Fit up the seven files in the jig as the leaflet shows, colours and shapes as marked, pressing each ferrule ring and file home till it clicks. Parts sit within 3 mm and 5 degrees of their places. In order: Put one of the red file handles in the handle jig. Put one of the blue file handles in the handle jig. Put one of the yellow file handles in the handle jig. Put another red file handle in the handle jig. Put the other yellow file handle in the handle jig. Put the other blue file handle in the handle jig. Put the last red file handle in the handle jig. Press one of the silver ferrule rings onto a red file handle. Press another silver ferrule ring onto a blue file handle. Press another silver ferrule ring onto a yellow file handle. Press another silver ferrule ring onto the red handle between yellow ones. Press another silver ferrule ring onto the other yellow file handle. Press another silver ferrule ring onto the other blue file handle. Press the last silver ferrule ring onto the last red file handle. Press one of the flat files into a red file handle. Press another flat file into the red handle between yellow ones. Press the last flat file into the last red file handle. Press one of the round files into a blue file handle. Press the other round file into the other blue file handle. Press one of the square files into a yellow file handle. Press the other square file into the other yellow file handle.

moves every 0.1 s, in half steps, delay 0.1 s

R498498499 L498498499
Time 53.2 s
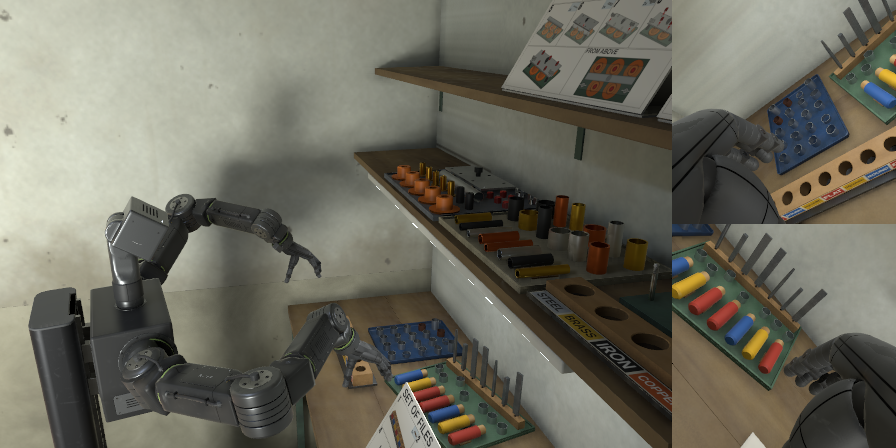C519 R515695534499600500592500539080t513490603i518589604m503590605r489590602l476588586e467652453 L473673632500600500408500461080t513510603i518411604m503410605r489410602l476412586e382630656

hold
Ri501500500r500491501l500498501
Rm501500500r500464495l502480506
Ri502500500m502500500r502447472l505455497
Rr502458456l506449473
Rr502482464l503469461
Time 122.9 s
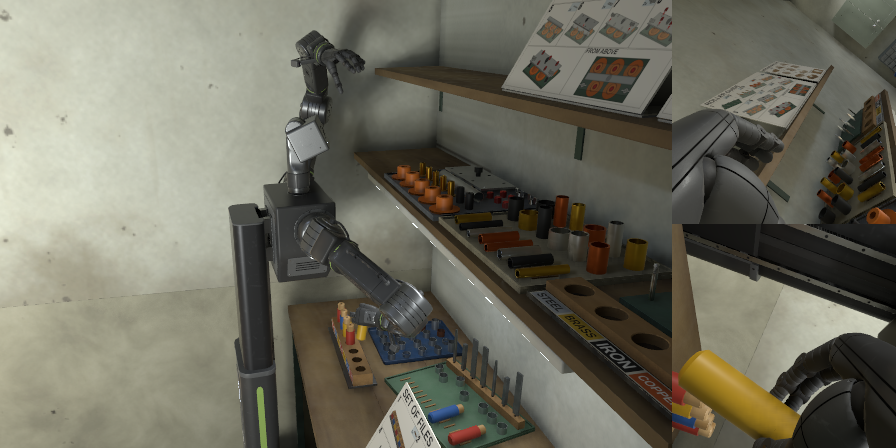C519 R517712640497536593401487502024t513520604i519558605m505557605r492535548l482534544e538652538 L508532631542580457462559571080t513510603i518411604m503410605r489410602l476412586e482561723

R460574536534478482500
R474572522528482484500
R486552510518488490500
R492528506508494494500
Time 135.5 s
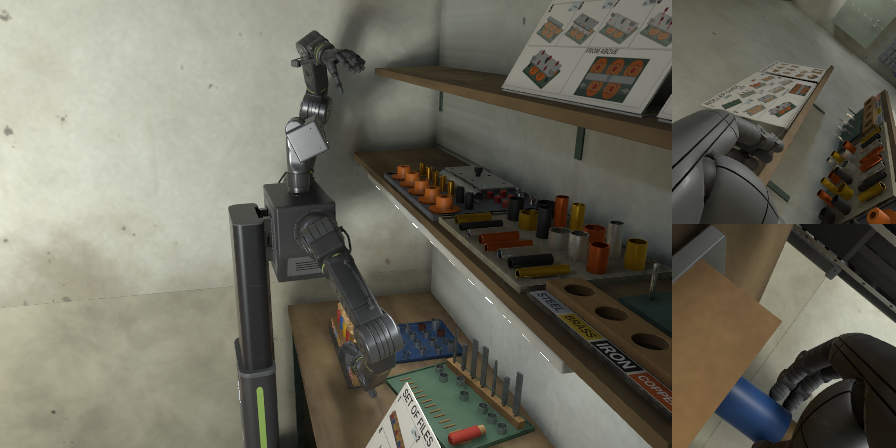C519 R512734631532513594405501532030t513518605i520561605m505560605r492535547l482535543e522669536 L508532631542580457462559571080t513510603i518411604m503410605r489410602l476412586e482561723

R518450460476516524500i500506500r500499503l501498504
R538464450476518530500r500499505l500499503
R558482440476518534500m500502500l501498503
R570494434476518536500r500500503l500499503
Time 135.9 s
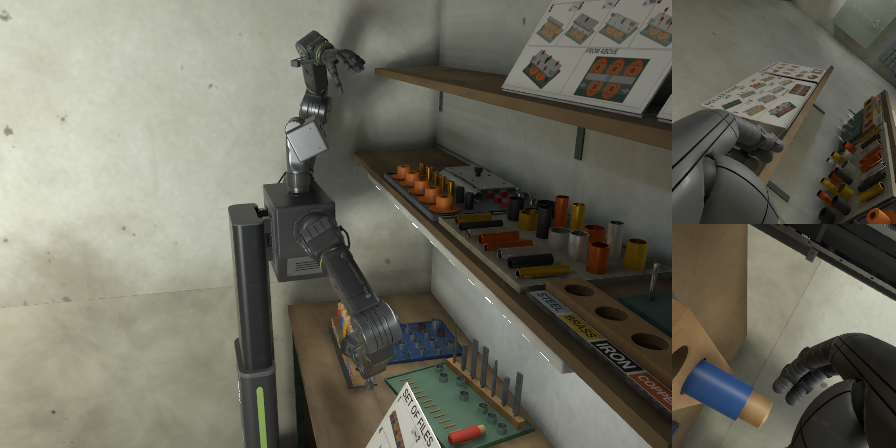C519 R514727625537529588409494540044t513511605i520568605m505568605r492534551l482534546e520658529 L508532631542580457462559571080t513510603i518411604m503410605r489410602l476412586e482561723

R576504430476518536500
R578510428476520536500r500500502
R578512428476520534500l500500501
R580514428476520534500
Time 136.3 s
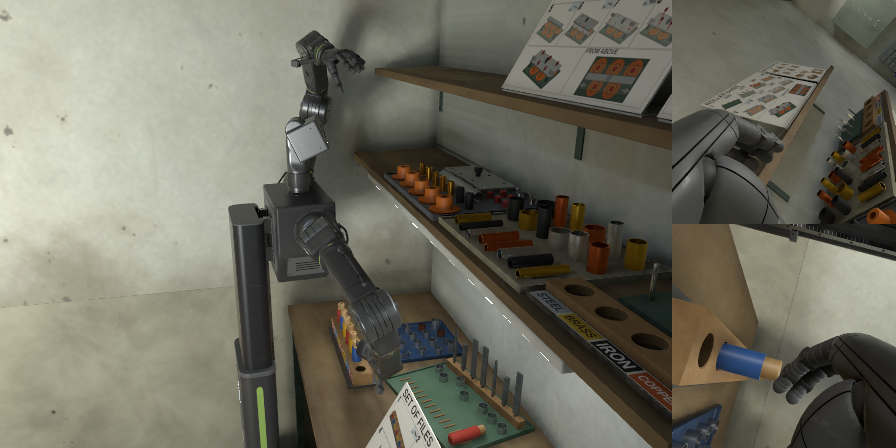C519 R527727613537549579416482551045t513510605i520568605m505569605r492533554l482533549e520649526 L508532631542580457462559571080t513510603i518411604m503410605r489410602l476412586e482561723

R580512428476518532500
R580512428474518530500
R580510430472518528500
R580510430470516526500
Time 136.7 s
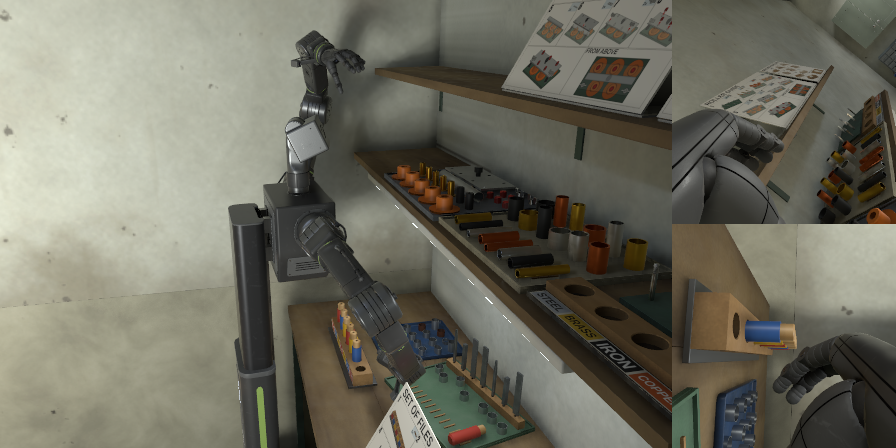C519 R540730600534566567426475562045t513510605i520568605m505569605r492533555l482533550e520645524 L508532631542580457462559571080t513510603i518411604m503410605r489410602l476412586e482561723

R580508428468516524500
R580508428464516522500
R582506426462516520500
R586506426460516520500e528492512
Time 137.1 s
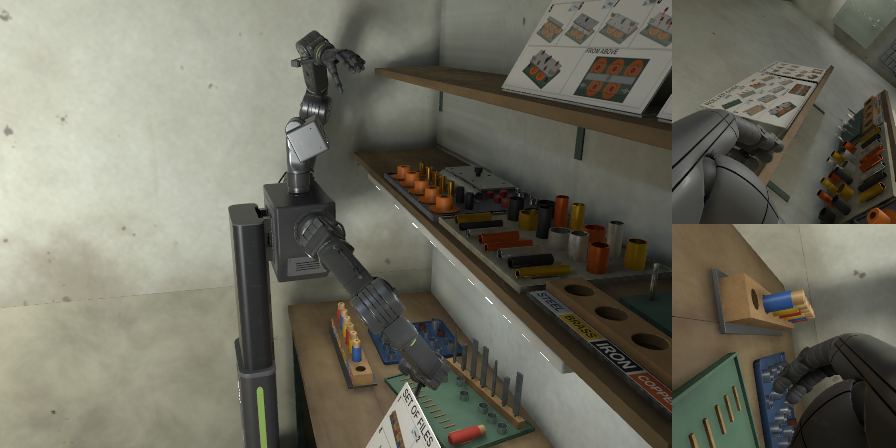C519 R553732588529581551436476573045t513510605i520568605m505569605r492533555l482533550e521643525 L508532631542580457462559571080t513510603i518411604m503410605r489410602l476412586e482561723

R586506424460514520500
R586506424458514518500
R582506428456514518500
R576508432456514518500
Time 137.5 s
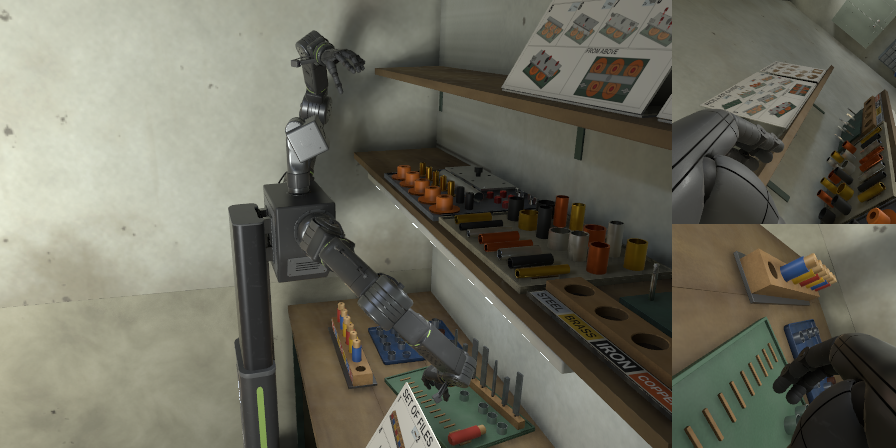C519 R568734574522593530444487582045t513510605i520568605m505569605r492533555l482533550e526642527 L508532631542580457462559571080t513510603i518411604m503410605r489410602l476412586e482561723

R568510440456514520500
R562514446458516522500
R552516456460516522500
R542520466462516522500
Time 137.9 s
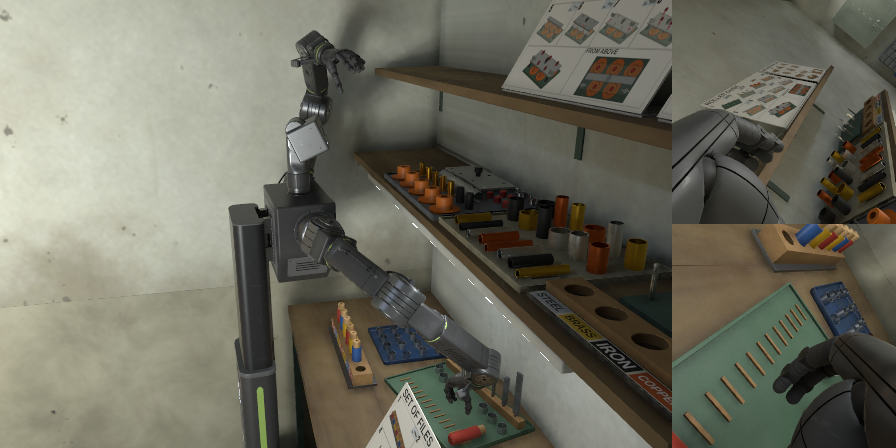C519 R580736562512599505452501588045t513510605i520568605m505569605r492533555l482533550e534643532 L508532631542580457462559571080t513510603i518411604m503410605r489410602l476412586e482561723

R530520478466516520500
R518518486470514516500
R508512494
R502506498490504504500
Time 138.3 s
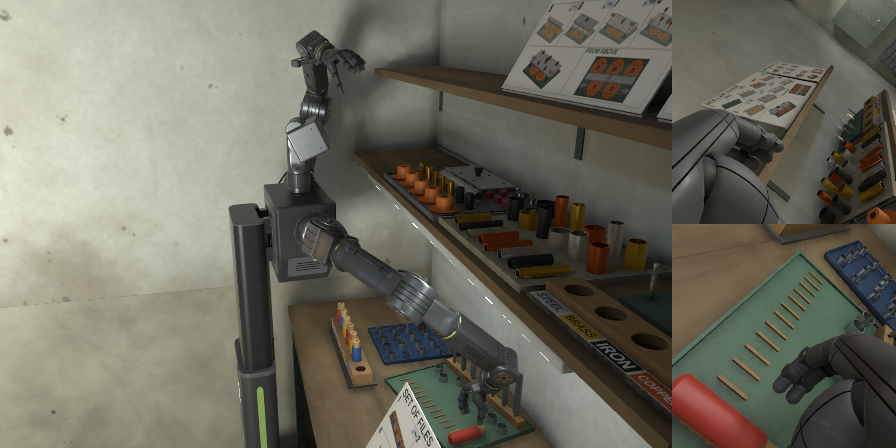C519 R585740557499599485460513590045t513510605i520568605m505569605r492533555l482533550e542646540 L508532631542580457462559571080t513510603i518411604m503410605r489410602l476412586e482561723

hold
hold
hold
hold
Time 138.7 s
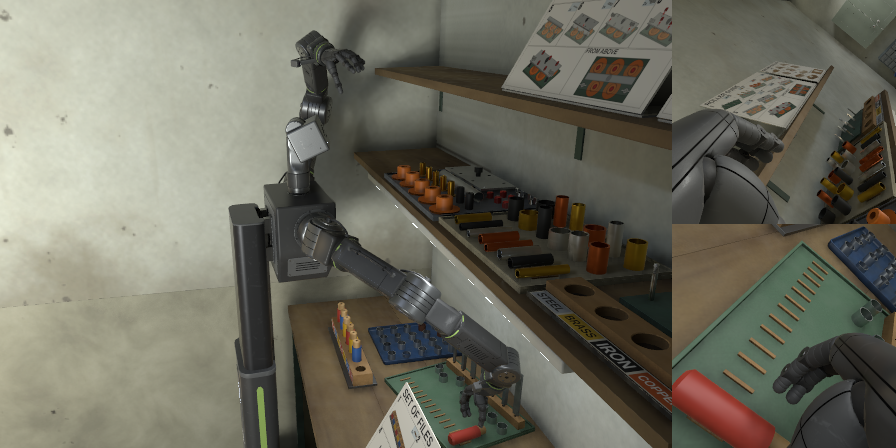C519 R586741556497598481461516591045t513510605i520568605m505569605r492533555l482533550e543647541 L508532631542580457462559571080t513510603i518411604m503410605r489410602l476412586e482561723

hold
hold
R496496504
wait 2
R496498502
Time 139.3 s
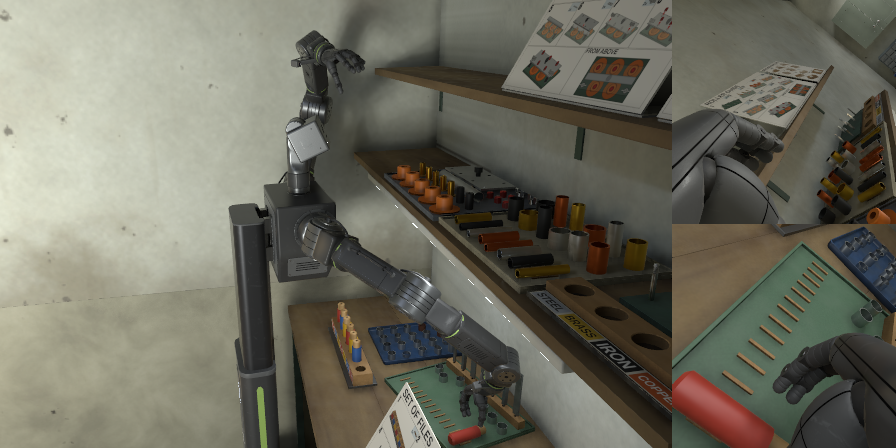C519 R586741556497598481461516591045t513510605i520568605m505569605r492533555l482533550e543647541 L508532631542580457462559571080t513510603i518411604m503410605r489410602l476412586e482561723

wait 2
R498522496500500502500t500503500i500497500m500498500
R496544492t500505500i500495500m500495500
R496554492
R496546494t500505500i500495500m500495500
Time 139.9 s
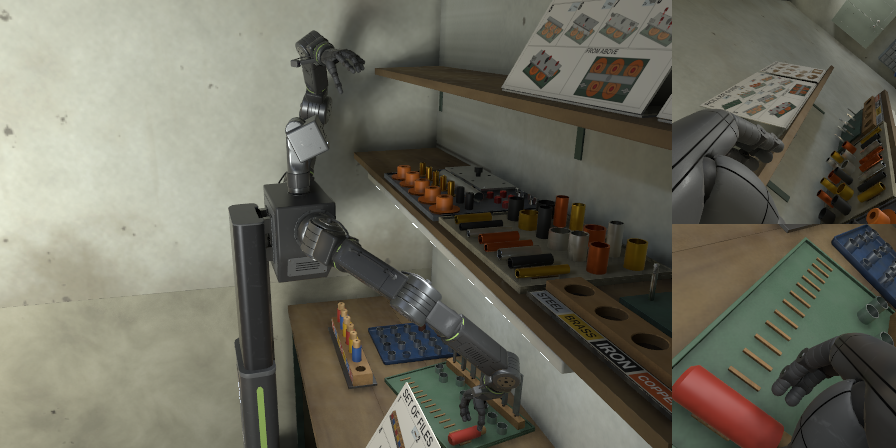C519 R585745555495598481461516591039t513513605i520565605m505565605r492533555l482533550e544649543 L508532631542580457462559571080t513510603i518411604m503410605r489410602l476412586e482561723

R498528498t499504500i500496501m500496501
Rt499504500i500496501m500496501
Rt500504500i500495500m500495500
Rt500505500i500493500m500494500
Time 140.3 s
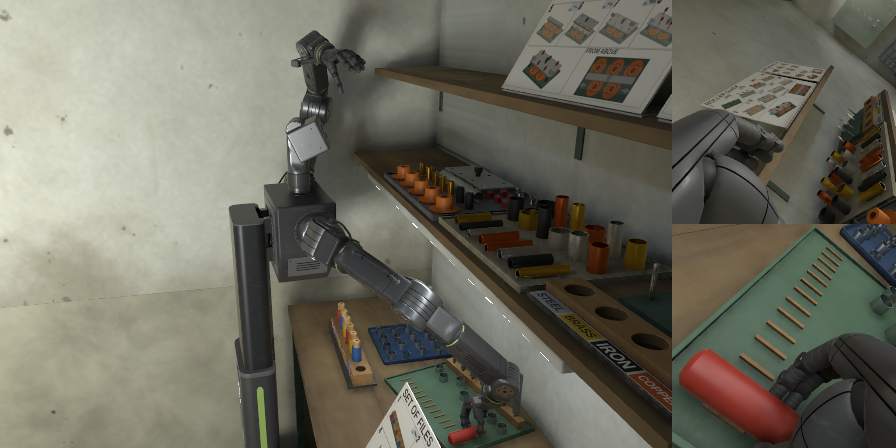C519 R586750555495598481461516591029t512518605i520560606m505560606r492533555l482533550e545654546 L508532631542580457462559571080t513510603i518411604m503410605r489410602l476412586e482561723

Rt500505500i500498500m500494500
Rt500504499i499497499m500498499
Rt501511497i499494498m500496497r500501498l501500499
Rt502518495i499490497m499492496r500500497l501500498
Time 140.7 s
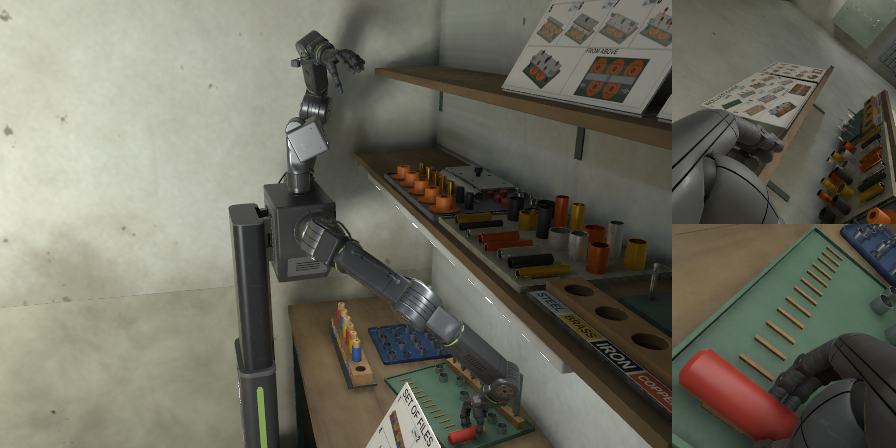C519 R585750555496598481461516591026t513519605i520558606m506558606r492533555l482533550e545654546 L508532631542580457462559571080t513510603i518411604m503410605r489410602l476412586e482561723

R498498498t502519495i499490497
Ri499489497m500491497r500500498l501500498
Rr500500498l500500498
Rr500500498l500500498
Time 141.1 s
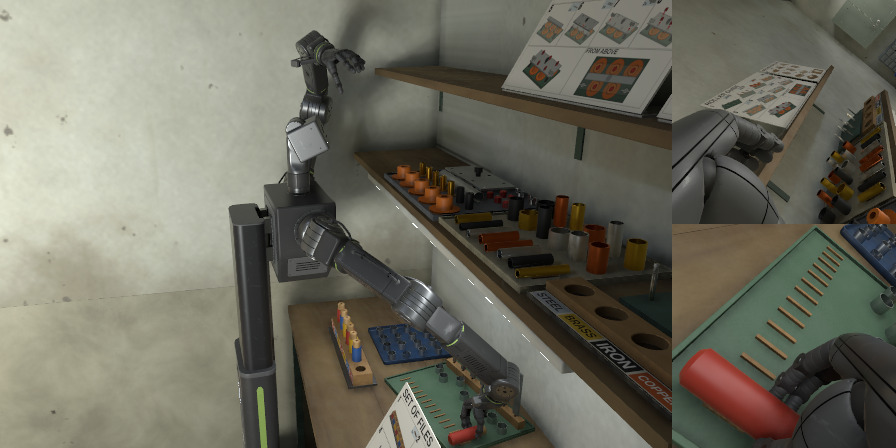C519 R586750555496598481461516591024t513520605i520557605m506557605r492534552l483533547e545654546 L508532631542580457462559571080t513510603i518411604m503410605r489410602l476412586e482561723

Rr500500498l500500498
hold
Rr500500498l500501498
R498492500504498496500
R496478500510494492500
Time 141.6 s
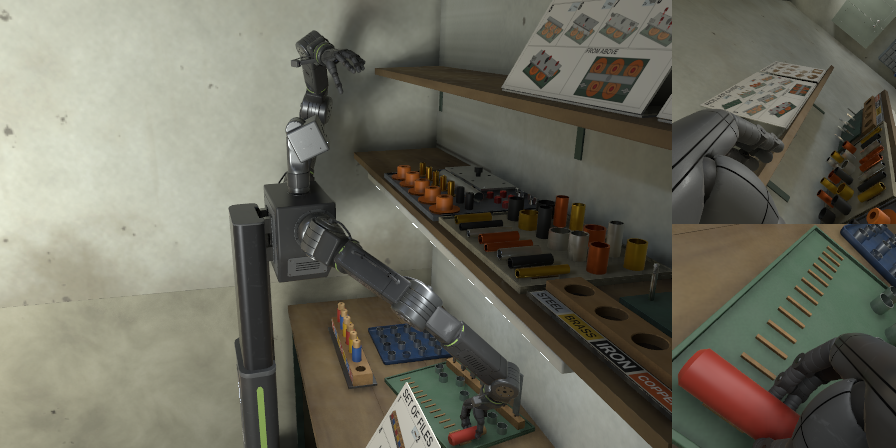C519 R586750555496598481461516591024t513520605i521557605m506557605r492533549l482533545e545654546 L508532631542580457462559571080t513510603i518411604m503410605r489410602l476412586e482561723

R494466502518488486500r500501499l500501499
R488460504526484480500
R478462516532482476500
R466466530536482476500t501519494r499501499l500501499
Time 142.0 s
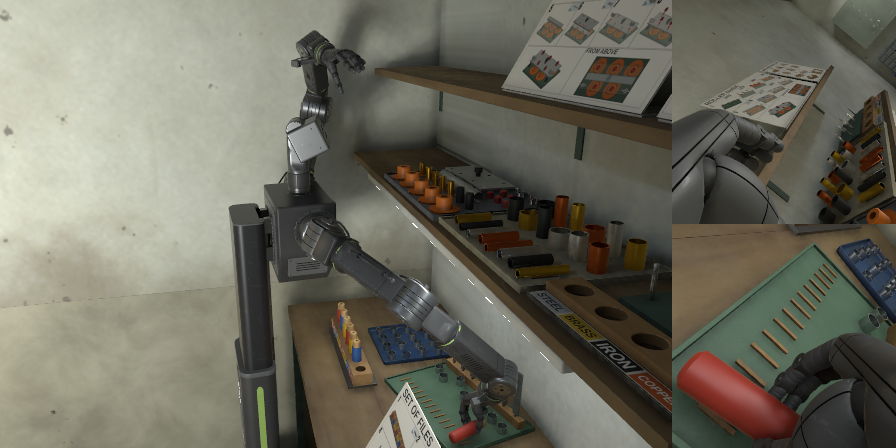C519 R585745555505599491456510589024t513520605i521557605m506557605r492534548l482534543e542651541 L508532631542580457462559571080t513510603i518411604m503410605r489410602l476412586e482561723

R452472546538482476500
R442476560540482476500
R432480570540480478500
R428482578540480478500
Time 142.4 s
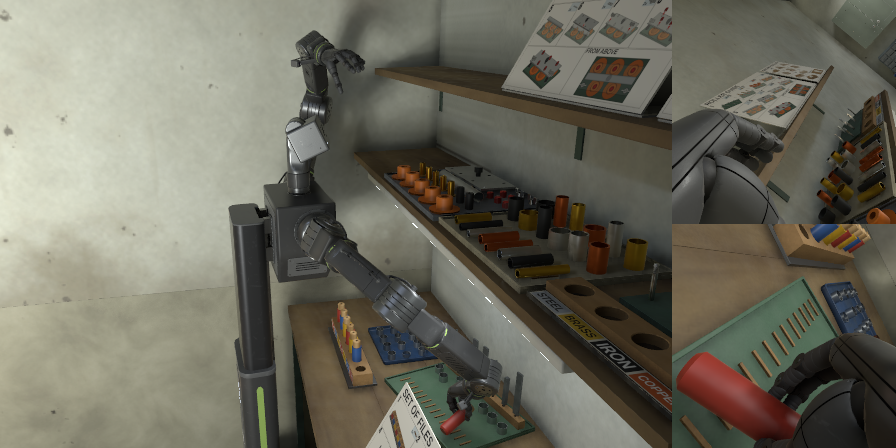C519 R578741563519597514447498585024t512520604i521557605m506557605r491535547l482535543e534647533 L508532631542580457462559571080t513510603i518411604m503410605r489410602l476412586e482561723

R422484582540480478500
R418484584540480478500
R412482586540480476500
R408480586540480476500
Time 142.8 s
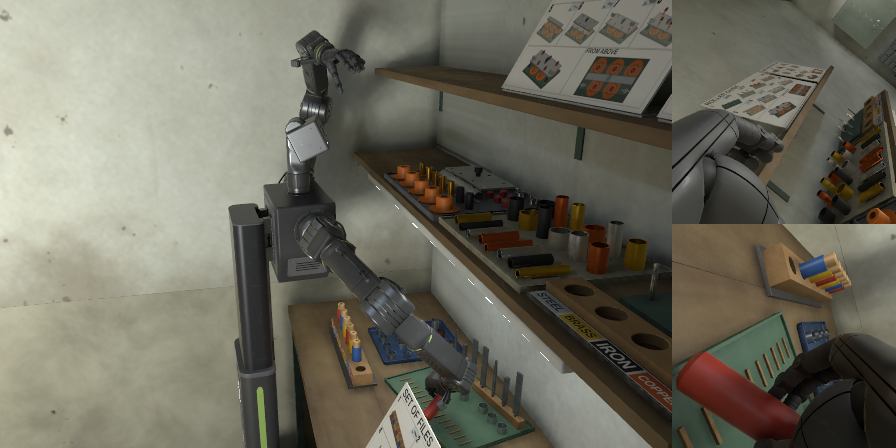C519 R566738577528589537437488577024t512520604i521557605m506557605r491535547l482535543e527645528 L508532631542580457462559571080t513510603i518411604m503410605r489410602l476412586e482561723

R404476586538482474500
R400474586536482474500t503519495r500501499
R398472584534482472500
R398470580532482472500
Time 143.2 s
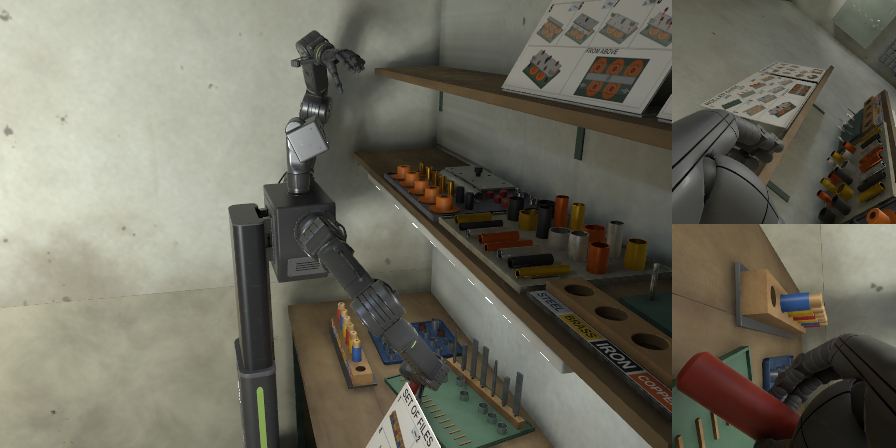C519 R551734592536574557427483566024t512520604i521557605m506557605r491536547l482535543e521645525 L508532631542580457462559571080t513510603i518411604m503410605r489410602l476412586e482561723

R398468576530482472500
R400468572528484472500
R404470568528484472500e496508500
R410474564528484474500
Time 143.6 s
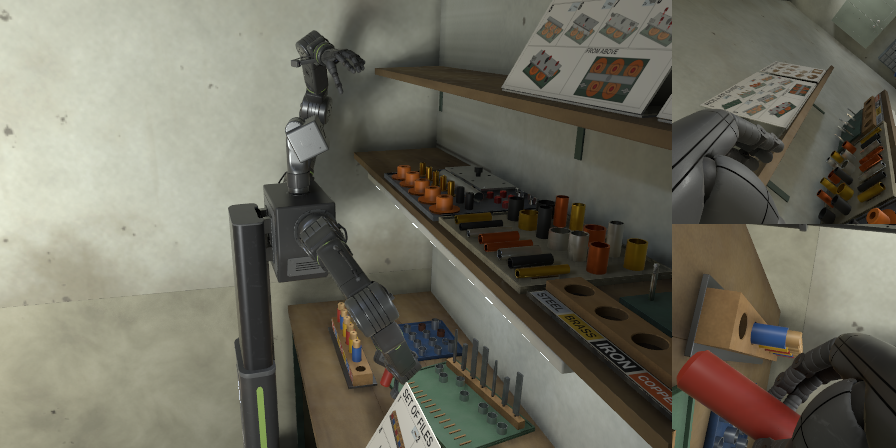C519 R535728605540557572419486556024t513520604i521557605m506557605r491536547l482535543e518645524 L508532631542580457462559571080t513510603i518411604m503410605r489410602l476412586e482561723

R416478560528484472500
R422482556530482472500
R432490550532482470500
R444498540532480470500
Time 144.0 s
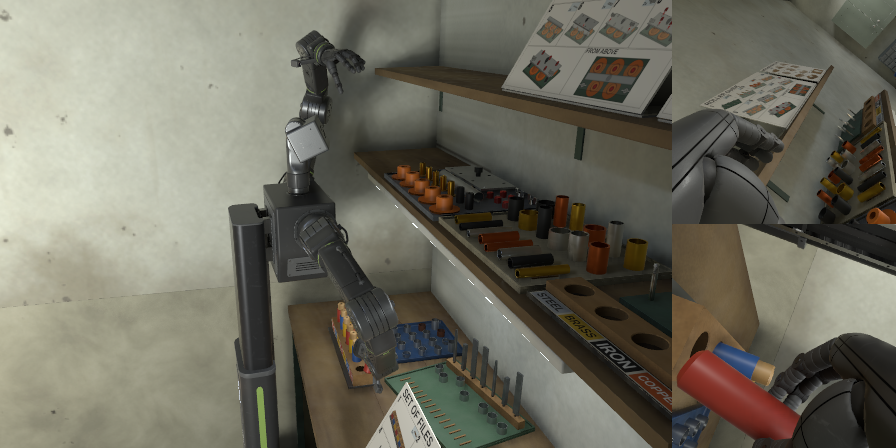C519 R522724615541537583412491547024t513520604i521557605m506557605r491536547l482535543e518648524 L508532631542580457462559571080t513510603i518411604m503410605r489410602l476412586e482561723

R458506528530482472500
R474512518528484476500
R486512510520488482500
R492508506512492490500
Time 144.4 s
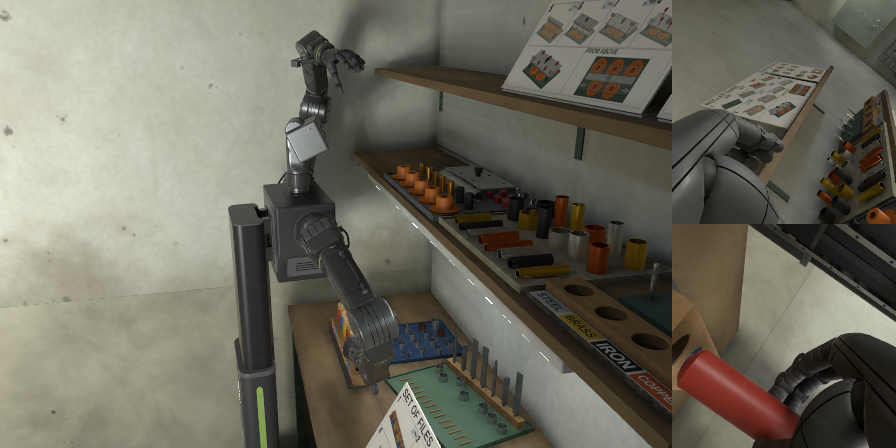C519 R515724620536516592407498537024t513520604i521557605m506557605r491536547l482535543e519655527 L508532631542580457462559571080t513510603i518411604m503410605r489410602l476412586e482561723

hold
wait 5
R498500502
hold
hold
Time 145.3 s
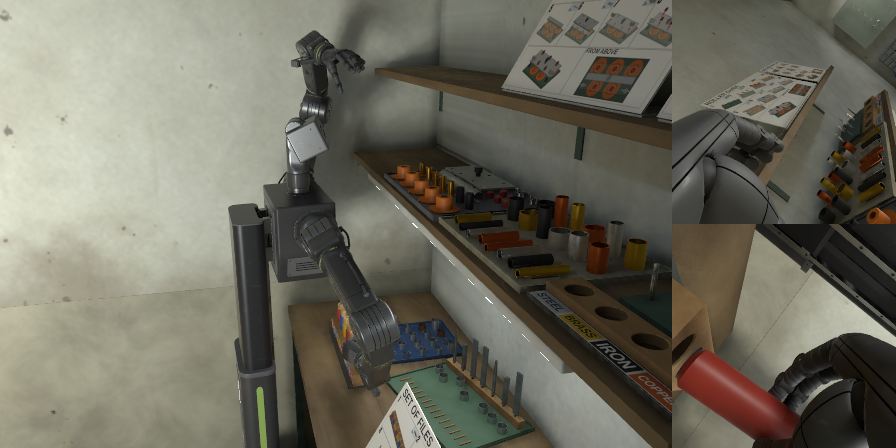C519 R515725620534512593406500534024t513520604i521557605m506557605r491536547l482535543e519658528 L508532631542580457462559571080t513510603i518411604m503410605r489410602l476412586e482561723

R496504502498500500500
R494512504m499492498
R494524502498500498500
R496534502
R498544500
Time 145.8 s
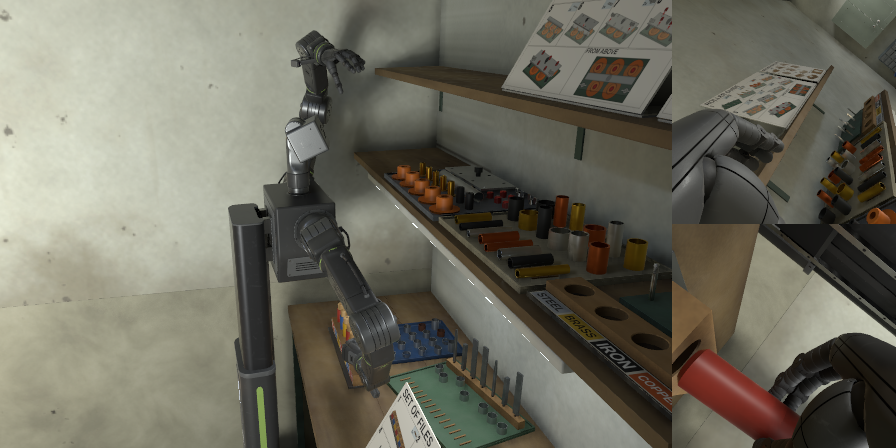C519 R514726620534512593406500534024t513520604i521557605m506557605r491536547l482535543e520659529 L508532631542580457462559571080t513510603i518411604m503410605r489410602l476412586e482561723

R498546502
R498540502
R498530502
R498518502
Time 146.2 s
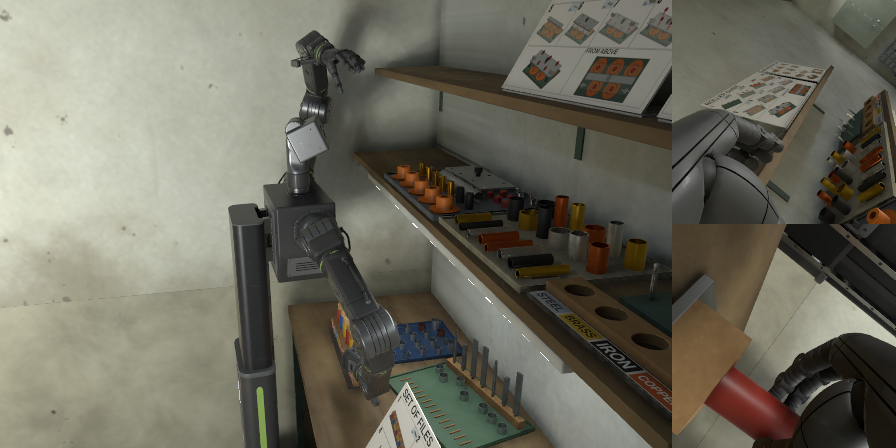C519 R514734620534512593406500534024t513520604i521557605m506557606r491536547l482535543e520664532 L508532631542580457462559571080t513510603i518411604m503410605r489410602l476412586e482561723

hold
R498502500498500500500
hold
hold
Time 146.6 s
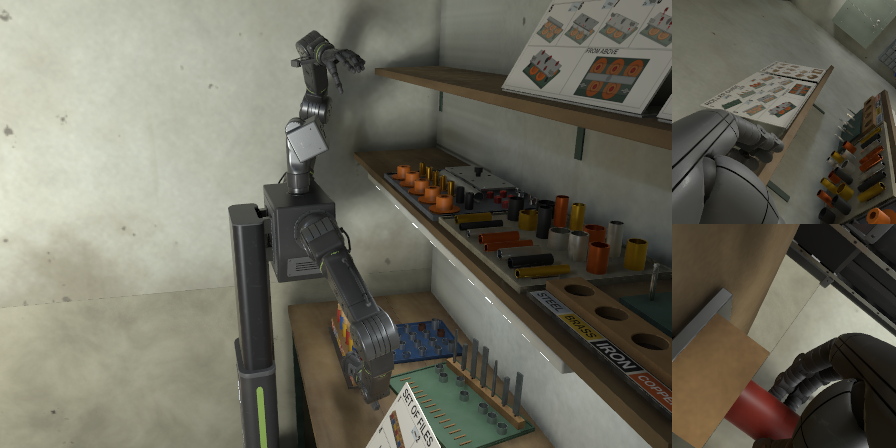C519 R514737620534512593406500534024t513520604i521557605m506557606r491536547l482535543e520666533 L508532631542580457462559571080t513510603i518411604m503410605r489410602l476412586e482561723

hold
Rt501510498i499495499m500496499
R498498500t499500500i500499500m500499500
Rt500499500i500501500m500501500
R496494498t500499500i500502500m500502500
R494480494498504504500t500499500i500502500m500503500
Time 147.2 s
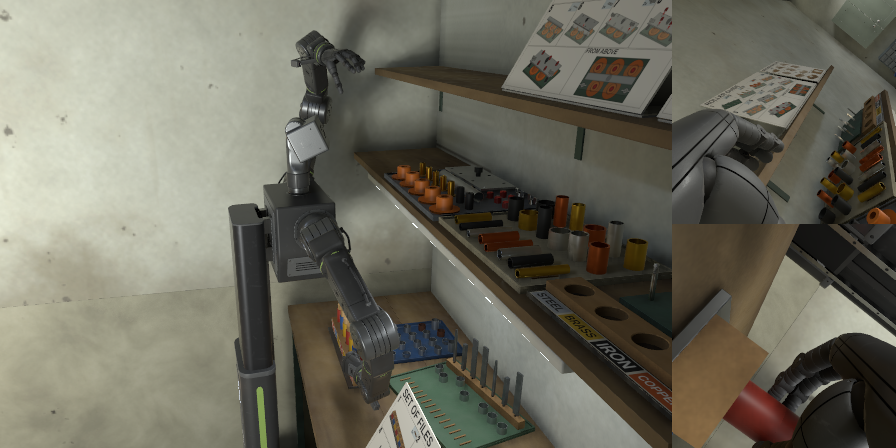C519 R514737620534513593406501534027t513518605i521558606m506558606r491536547l482535543e520666533 L508532631542580457462559571080t513510603i518411604m503410605r489410602l476412586e482561723

R492464488496508508500t500498500i500503500m500503500
R492442486492516514500t500493500i500508500m500508500r500499503l500499503
R496428488488520520500t500493500i500508500m500508500
R516430496486526526500i499506500r500499506l501498505
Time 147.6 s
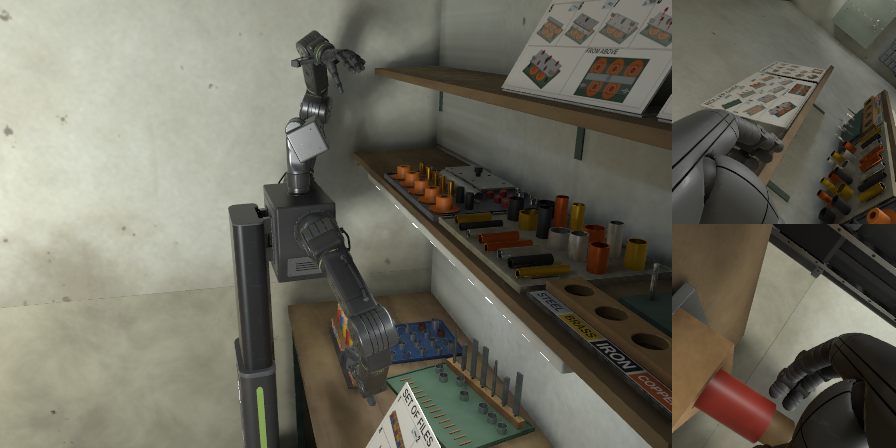C519 R514731618538518591408497540038t513514605i521564606m506564606r492535548l482535544e518661530 L508532631542580457462559571080t513510603i518411604m503410605r489410602l476412586e482561723

R542444508484528532500r500499503l500500503
R576468520484528534500l500500502
R600490532486528536500r500500502l500500501
R614508538486528536500l500500501e536512520
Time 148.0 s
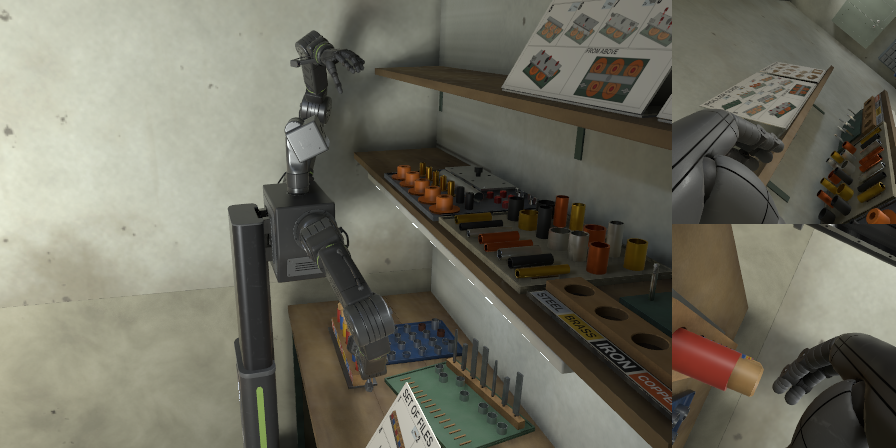C519 R522723619547534582417486554045t513510605i520568606m506568606r492534552l482534548e517652525 L508532631542580457462559571080t513510603i518411604m503410605r489410602l476412586e482561723

R618518540484528538500
R614522538482528536500r500500502l500500501
R604524534482530534500
R592522530480532532500
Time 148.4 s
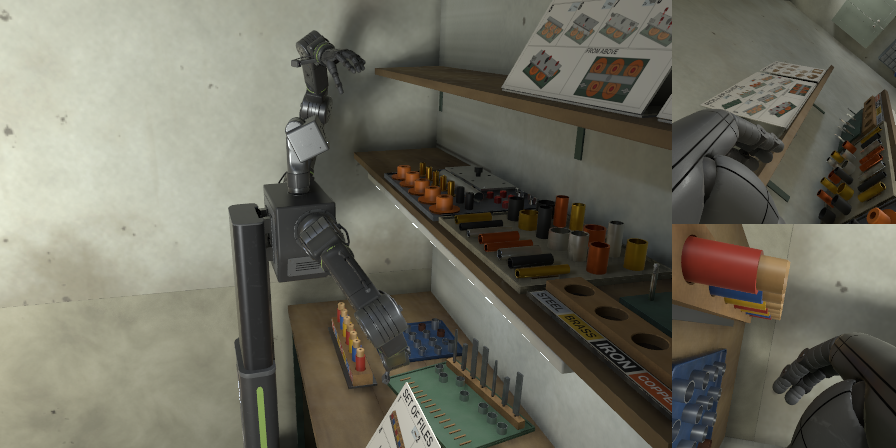C519 R541726625550551570431475568045t513510605i520568606m506568606r492534555l481534549e523654529 L508532631542580457462559571080t513510603i518411604m503410605r489410602l476412586e482561723

R582522526480534530500
R572520522478534530500
R564518518478534530500
R558518516478534528500
